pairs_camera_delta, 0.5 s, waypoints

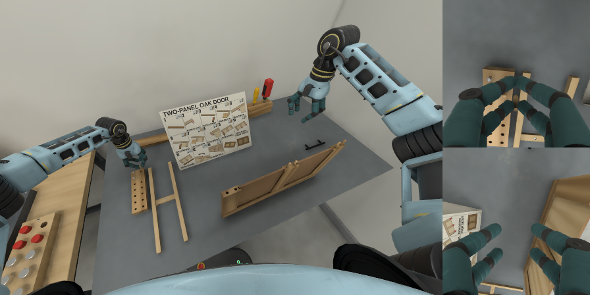R 293 -125 543, 0 63 78, 60 62 -50, 36, tips 18 -26 132, 19 26 131, -19 26 131, -19 -26 131. L -381 69 684, -1 62 79, 89 -35 28, 0, tips 18 6 130, 19 -7 130, -19 -10 131, -19 9 131. Base. Camera 665, 0 -63 -78

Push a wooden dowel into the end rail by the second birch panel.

R: position x=+0 y=+0 z=+0 rotation rx=+0.1 ry=+0.0 rz=+0.0 grip=-1 thumb thumb_x=+0 thumb_y=+0 thumb_z=+0 | L: position x=+167 y=-9 z=-129 rotation rx=-0.2 ry=-22.2 rz=-28.6 thumb thumb_x=+0 thumb_y=-2 thumb_z=-1 index index_x=+0 index_y=+3 index_z=-2 middle middle_x=+0 middle_y=+7 middle_z=-3 ring ring_x=+0 ring_y=-7 ring_z=-3 | base forward=+0 left=+0 turn_left=+0.0
